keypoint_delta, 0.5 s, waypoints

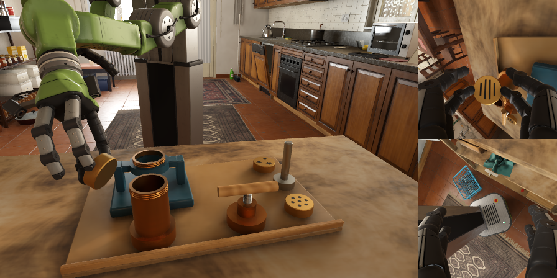R -363 172 858, 46 88 -5, -69 33 -64, 126, tips 18 -74 147, 18 74 147, -18 74 147, -18 -74 147. L -178 191 343, 33 75 -58, 0 61 79, 58, tips 18 37 147, 18 -37 146, -18 -29 146, -18 30 147. Base. Camera 328, 0 39 92, 100 0 0

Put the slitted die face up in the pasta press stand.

R500500500 L504475504578454503466550533t500500500i500500500m500518495r500481495
